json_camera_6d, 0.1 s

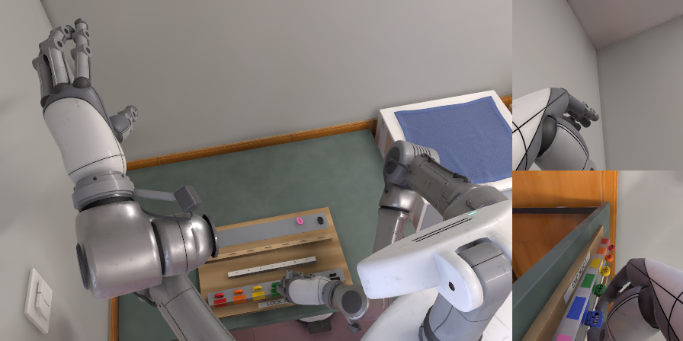R 100 281 1316, -13 -21 97, -99 13 -10, 10, tips 17 32 122, 18 68 123, 7 48 69, -11 46 61. L -184 -118 622, -3 -64 77, 44 68 58, 104, tips 9 10 133, 25 -112 135, 6 -113 135, -11 -113 131. Base. Camera 1235, -8 -65 -76
{"right": {"position": [0.100, 0.281, 1.316], "rotation": [0.101, 0.970, 0.222, -0.987, 0.126, -0.102], "gripper": 0.010, "thumb": [0.017, 0.032, 0.122], "index": [0.018, 0.068, 0.123], "middle": [0.007, 0.048, 0.069], "ring": [-0.011, 0.046, 0.061]}, "left": {"position": [-0.184, -0.118, 0.622], "rotation": [0.897, -0.354, -0.264, 0.441, 0.682, 0.583], "gripper": 0.104, "thumb": [0.009, 0.010, 0.133], "index": [0.025, -0.112, 0.135], "middle": [0.006, -0.113, 0.135], "ring": [-0.011, -0.113, 0.131]}, "base": [0.000, 0.000, 0.000]}

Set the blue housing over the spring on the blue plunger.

{"right": {"position": [0.100, 0.281, 1.316], "rotation": [0.101, 0.970, 0.222, -0.987, 0.127, -0.102], "gripper": 0.009, "thumb": [0.017, 0.032, 0.122], "index": [0.018, 0.068, 0.123], "middle": [0.007, 0.048, 0.069], "ring": [-0.011, 0.046, 0.061]}, "left": {"position": [-0.184, -0.118, 0.622], "rotation": [0.897, -0.354, -0.264, 0.441, 0.683, 0.583], "gripper": 0.104, "thumb": [0.009, 0.010, 0.133], "index": [0.025, -0.112, 0.135], "middle": [0.006, -0.113, 0.135], "ring": [-0.011, -0.113, 0.131]}, "base": [0.000, 0.000, 0.000]}
